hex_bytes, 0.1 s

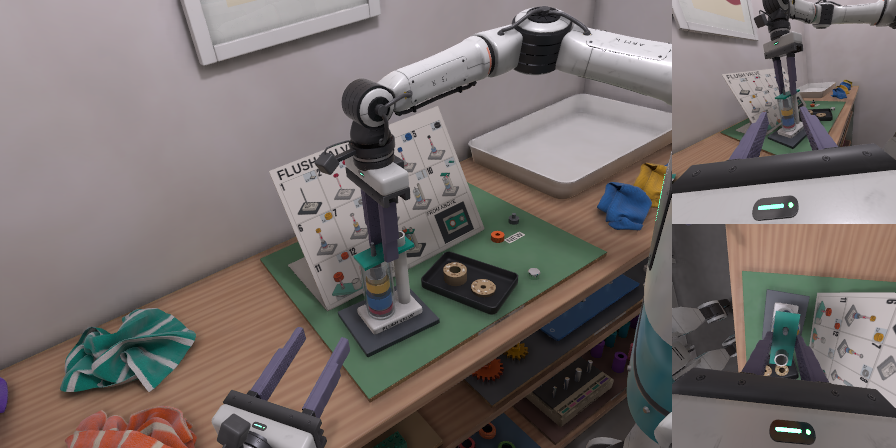R 6 498 665, -1 100 -1, -43 0 90, 42. L -102 506 464, 42 0 91, 91 0 -42, 60. Base. Camera 682, -9 55 83, 99 15 0

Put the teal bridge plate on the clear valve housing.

800800800800800800968800800800800800800883800800800
